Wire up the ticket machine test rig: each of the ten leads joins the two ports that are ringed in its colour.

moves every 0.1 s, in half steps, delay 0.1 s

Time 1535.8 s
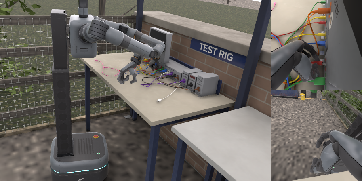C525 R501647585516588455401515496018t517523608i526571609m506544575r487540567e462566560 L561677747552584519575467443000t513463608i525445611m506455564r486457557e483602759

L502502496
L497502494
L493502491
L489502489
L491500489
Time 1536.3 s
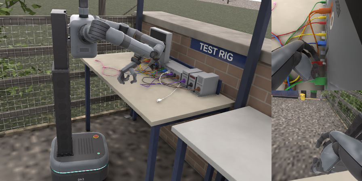C525 R501647585515588455401515496018t517523608i526571609m506544575r487540567e462566560 L560677746552584519575467443000t514463608i525445611m506455564r486457557e483602760

L493500491
Lt505489494i499512492
Lt504493496i499509494m500500499r500500499
Lt504494497i499508495
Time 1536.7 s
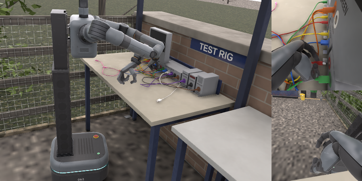C525 R501647584515588455401515496018t517523608i526571609m506544575r487540567e462566560 L559677745551584519575467443000t514463608i525445611m506455564r486457557e483602760

L498500502
R500500500
hold
L502500500
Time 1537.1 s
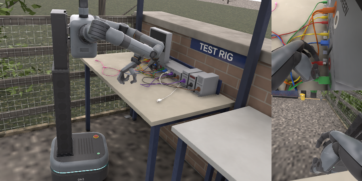C525 R501647585515588455401515496018t517523608i526571609m506544575r487540567e462566560 L558677745551584519575467443000t514464608i525445610m506455563r486457556e483602760

hold
hold
L500508502500504500500
L501518506500510500500
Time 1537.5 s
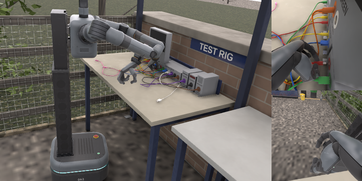C525 R501647585515588455401515496018t517523608i526571609m506544575r487540567e462566560 L558677745551584519575467443000t514464608i525445610m506455563r486457556e483602760

L503518506500510500500
L503512506500506500500
L504508504
L506508505
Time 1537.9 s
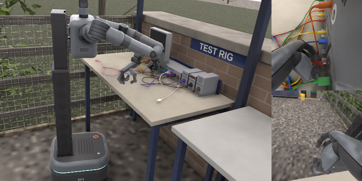C525 R501647585515588455401515496018t517523608i526571609m506544575r487540567e462566560 L559680746552584516571467438000t514464608i525445610m506455563r486457556e482603761

L506506503
L506506503
L506504503t504492496i499509495m500500501
Lt504491496r500500501
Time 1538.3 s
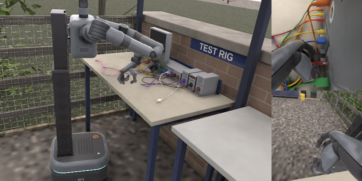C525 R501647585515588455401515496018t517523608i526571609m506544575r487540567e462566560 L560681747552584516571467438000t514464608i525445610m506455563r486457556e482604760

L504498500t504490496i499511494
L506494501t504489495i499512493
L506492501t505488494i499513492
L504492500t505487493i499514491
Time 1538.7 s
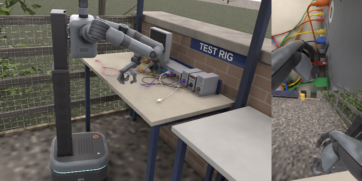C525 R501647585515588455401515496018t517523608i526571609m506544575r487540567e462566560 L560681747552584516571468438000t514464608i525445611m506455564r486457557e482603760

L504496502
L504500504
R500500500 L504504504t506487494
L506506503
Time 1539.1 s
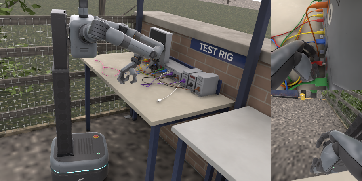C525 R501647585515588455401515496018t517523608i526571609m506544575r487540567e462566560 L560680747552584516571467438000t513463608i525446610m506455564r486457557e482603760

L506504501
L506502499
L508500501
hold
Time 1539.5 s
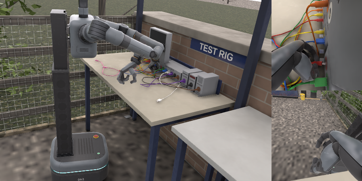C525 R501647585516588455401515496018t517523608i526571609m506544575r487540567e462566560 L560681747552584516571467438000t513463608i525446610m506455564r486457557e482603760

hold
L506496505
L506494505
L506496503
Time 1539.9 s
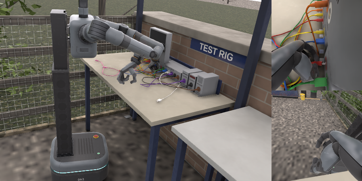C525 R501647585515588455401515496018t517523608i526571609m506544575r487540567e462566560 L561680747552584516571467438000t512463608i525446610m506455564r486457557e482603760

L506500499
L506504499
L506508499
L506508501
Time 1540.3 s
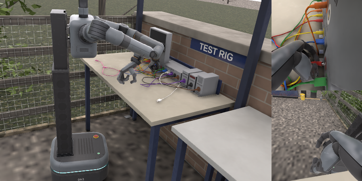C525 R501647585516588455401515496018t517523608i526571609m506544575r487540567e462566560 L561680747553584516571467438000t512463608i525446610m506455564r486457557e482603760

L506506503
L506502503500500502500
L506498501
hold
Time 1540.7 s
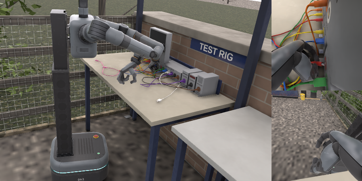C525 R501647585515588455401515496018t517523608i526571609m506544575r487540567e462566560 L561681747552584516571467438000t512462608i525446610m506455564r486457557e482603760

hold
L500498498
L494498495
L493500493
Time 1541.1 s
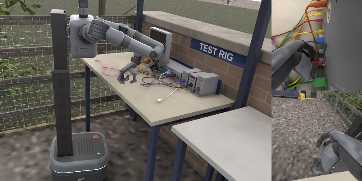C525 R501647585515588455401515496018t517523608i526571609m506544575r487540567e462566560 L560680747552584516571467438000t512463608i525446610m506455564r486457557e482603760

L489502493t506490495i499512493
L489500495t506493497i500509495m500500499r500500499
L492500497t505494497i499508495
hold
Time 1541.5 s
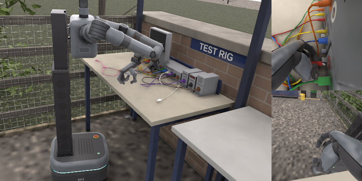C525 R501647585515588455401515496018t517523608i526571609m506544575r487540567e462566560 L558680746552584516571467438000t513464608i525446611m506455563r486457556e482603761

hold
hold
hold
hold
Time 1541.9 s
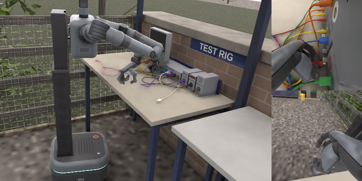C525 R501647585515588455401515496018t517523608i526571609m506544575r487540567e462566560 L558680746552584516571468438000t514464608i525446611m506455563r486457556e482603761

hold
hold
L490494497t504492497
L479490494502500502500
L465484488504498504500
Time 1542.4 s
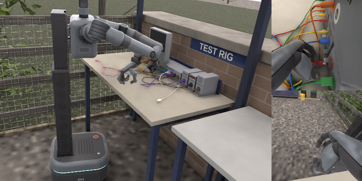C525 R501647585515588455401515496018t517523608i526571609m506544575r487540567e462566560 L556679745551584516572468438000t514464608i525446611m506455563r486457556e481602763

L454480483506498505500
L448478476509500507500t504491496i499509494m500500501r500500501e492496515
L445480472511502507500t504490495i499510493
L447482468511510507500t504488495i499511493
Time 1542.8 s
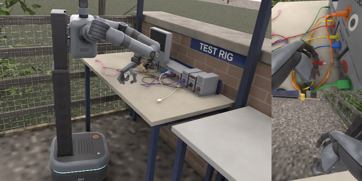C525 R501647585515588455401515496018t517523608i526571609m506544575r487540567e462566560 L545675740548585521573475436000t514464608i525446611m506455563r486457556e480601766

L450482464509518507500t505487494i499512492
L450488462506524505500t505486493i499514491
L452492461502528504500t505485492i499515490
L454498459500532504500
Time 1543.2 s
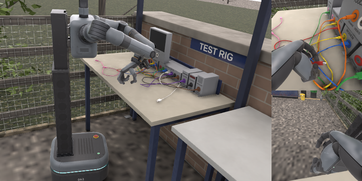C525 R501647585515588455401515496018t517523608i526571609m506544575r487540567e462566560 L535672733548586518563481425000t514464608i525446611m506455564r486457557e480599768

L460502459498536504500
L464504462497538506500
L466504462497540506500
L468504462498542504500
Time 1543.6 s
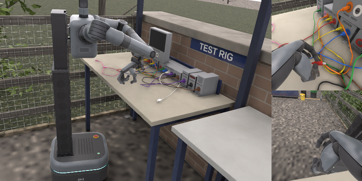C525 R501647585515588455401515496018t517523608i526571609m506544575r487540567e462566560 L525673722548588501537481409000t513464608i525446610m506455564r486457557e478596771

L472504465498542504500
L472506465498542504500
L473506467500544504500
L473508467500544504500t505489495i499511493m500500499
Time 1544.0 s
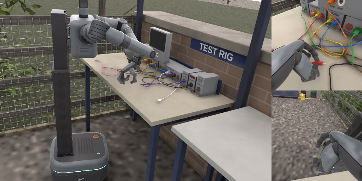C525 R501647585515588455401515496018t517523608i526571609m506544575r487540567e462566560 L519674714543589485505481402000t513464608i525446610m506455564r486457557e478594772

L471508467498542502500t506488494i499512492
L469510466496542502500t505492496i499509494r500500499
L469514466496542502500t505492497i499508495
L469520466498540500500
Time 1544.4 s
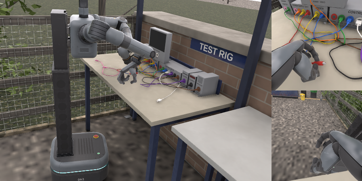C525 R501647585515588455401515496018t517523608i526571609m506544575r487540567e462566560 L512677706535589470474478406000t514464608i525446611m506455563r486457556e477592774

L469522468498538500500
L473522473498534500500
L478522479498528500500
L484516484498520500500
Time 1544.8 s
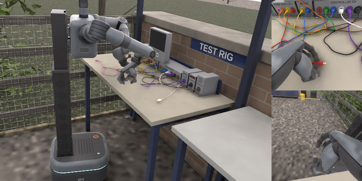C525 R501647585515588455401515496018t517523608i526571609m506544575r487540567e462566560 L506682700526588461451477416000t514465608i525446611m506455563r486457556e477593773

L487512491500512498500t503494497i499507496
L492506495500506498500t501498499i500502499
Lt500501500i500499500
Lt500501500
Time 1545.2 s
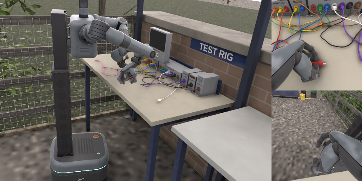C525 R501647585515588455401515496018t517523608i526571609m506544575r487540567e462566560 L504683698525588459446478419000t514465608i525445611m506455563r486457556e477594773

Lt500502500i500498500
Lt500503500i500498500
Lt501506500i501493499m500501502r500501502
Lt502509500i501489499m500501506r500501505
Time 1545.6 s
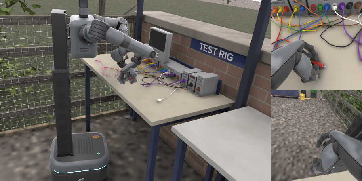C525 R501647585515588455401515496018t517523608i526571609m506544575r487540567e462566560 L504683698524588459446478419003t514468608i525443611m506455563r486457556e477594773

Lt503506500i501491498m500502507r500500506
Lt502502499i500496499m500501507r500501505
Lm500500506r500501505
L500498500r500501504
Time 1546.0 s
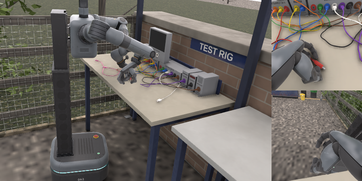C525 R501647585515588455401515496018t517523608i526571609m506544575r487540567e462566560 L504683698524588459446478419013t517474608i526433609m506457572r487459563e477594773

Lm500500503r500501503
L500496500
L500496500m500500501
L500494500r500500501
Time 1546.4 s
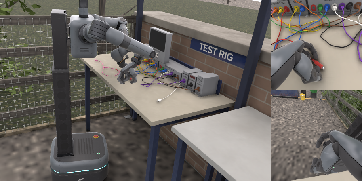C525 R501647585515588455401515496018t517523608i526571609m506544575r487540567e462566560 L504683698524588459446478419013t517474607i526433609m506457575r487460566e477593773

L500492500
L498492504
L495492508
L493490511
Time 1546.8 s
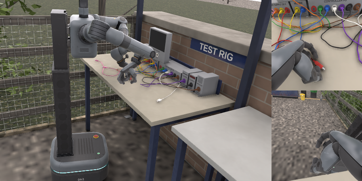C525 R501647585515588455401515496018t517523608i526571609m506544575r487540567e462566560 L504681699525588459446478419013t517474607i526433609m506456575r487460567e477592774

L491486511
L491488511
L493490511
L493494509
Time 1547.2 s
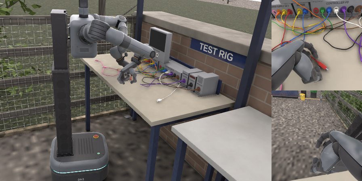C525 R501647585515588455401515496018t517523608i526571609m506544575r487540567e462566560 L502678701525588459446478419013t517474607i526433609m506456575r487460567e475590777

L497496506
L498498502
hold
L500500500
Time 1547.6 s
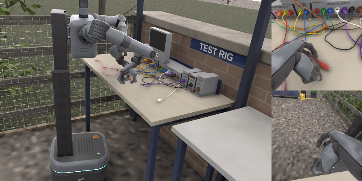C525 R501647585515588455401515496018t517523608i526571609m506544575r487540567e462566560 L502678702525588459446478419013t517474607i526433609m506456575r487460567e475589777

hold
Lt501501500
L502500502500508500500
L504500502500516500500
L506498505500524500500
L508500505500532500500
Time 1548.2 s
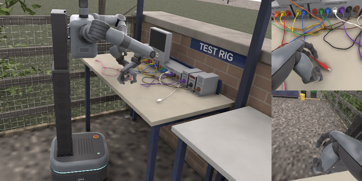C525 R501647585515588455401515496018t517523608i526571609m506544575r487540567e462566560 L502678702521588458439478424013t518475607i526433609m506456575r487460567e473587780

L510500505500540500500
L511500507500544502500
L511498507500544500500
L511498505500542500500
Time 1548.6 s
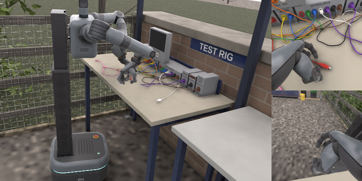C525 R501647585515588455401515496018t517523608i526571609m506544575r487540567e462566560 L504678703507588453419477446013t518475607i526433609m506456575r487460567e468580785

L510500503500536500500
L508500503500530500500
L506498503500522500500
L504500502500514500500
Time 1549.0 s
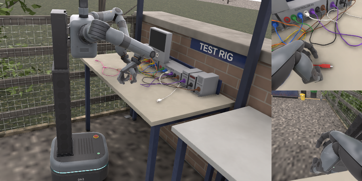C525 R501647585515588455401515496018t517523608i526571609m506544575r487540567e462566560 L505678704494588453408478468013t518475607i526433609m506456575r487460567e466576786

L504500502500508500500
hold
hold
hold
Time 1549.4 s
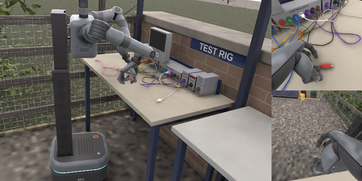C525 R501647585515588455401515496018t517523608i526571609m506544575r487540567e462566560 L506678704492588454406478473013t518475607i526433609m506456575r487460567e466575786

L498500496t500499500
L497502492
L497504492
L499504492
L499504492
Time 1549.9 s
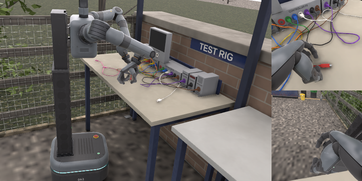C525 R501647585515588455401515496018t517523608i526571609m506544575r487540567e462566560 L505678703492588454406478473013t518474607i526433609m506456575r487460567e467576785

L497504492500498500500
L497504492
L499504492
L499506494
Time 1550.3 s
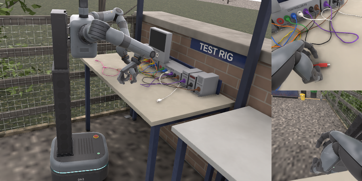C525 R501647585515588455401515496018t517523608i526571609m506544575r487540567e462566560 L505679701492588454407477472013t518474607i526433609m506456575r487460567e468577784

L499506494
L499506494498498500500
L499508494
L499508494
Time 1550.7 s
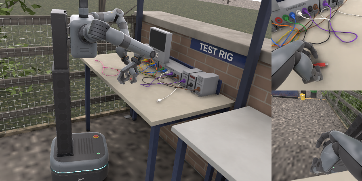C525 R501647585515588455401515496018t517523608i526571609m506544575r487540567e462566560 L505681700493588453407477472013t518474607i526433609m506456575r487460567e469580783

L500508496
L500510498
L498510498
L498508498
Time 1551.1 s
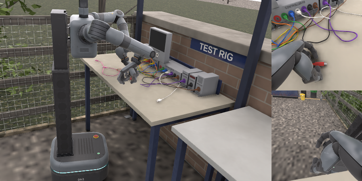C525 R501647585515588455401515496018t517523608i526571609m506544575r487540567e462566560 L505683699493588453407477472013t518474607i526433609m506456575r487460567e470582783

L500506498
L500506500
L500508500
L500508500
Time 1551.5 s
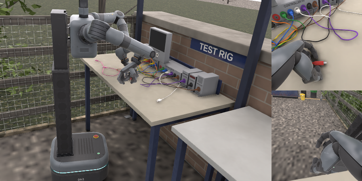C525 R501647585515588455401515496018t517523608i526571609m506544575r487540567e462566560 L505684698493588453407478472012t518474607i526434609m506456575r487460567e470583782

L498498500
L498498500
hold
hold
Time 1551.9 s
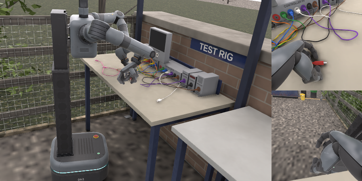C525 R501647585515588455401515496018t517523608i526571609m506544575r487540567e462566560 L505684698493588453407478472012t518474607i526434609m506456575r487460567e470583782

hold
hold
hold
L500502502t500497500i500503500
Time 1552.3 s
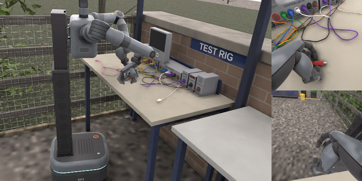C525 R501647585515588455401515496018t517523608i526571609m506544575r487540567e462566560 L505684698493588453407477472012t518474607i526434609m506456575r487460567e470583782

L500504502t500496500i500505500
L500506500
L498506500t500497500i500505500
L498508500i500504500
